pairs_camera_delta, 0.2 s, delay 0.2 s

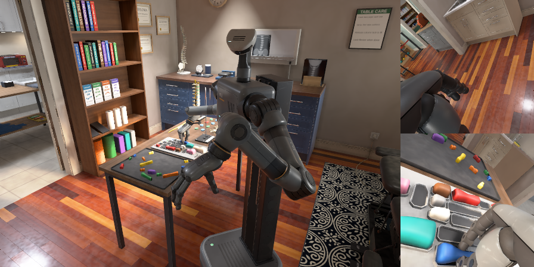R -126 57 1898, 1 93 38, -87 19 -46, 0, tips 16 34 123, 24 56 125, 6 45 64, -14 43 56. L -12 173 699, 1 92 39, 95 -13 29, 96, tips 17 13 122, 29 -106 123, 6 -107 125, -18 -107 121. Base. Camera 833, -1 -92 -39

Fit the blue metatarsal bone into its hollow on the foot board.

R: position x=+0 y=+1 z=+1 grip=+2 thumb thumb_x=+0 thumb_y=-1 thumb_z=+0 index index_x=+0 index_y=+2 index_z=+0 middle middle_x=+0 middle_y=+0 middle_z=+0 ring ring_x=+0 ring_y=+0 ring_z=+0 | L: position x=+0 y=+0 z=+0 | base forward=+0 left=+0 turn_left=+0.0
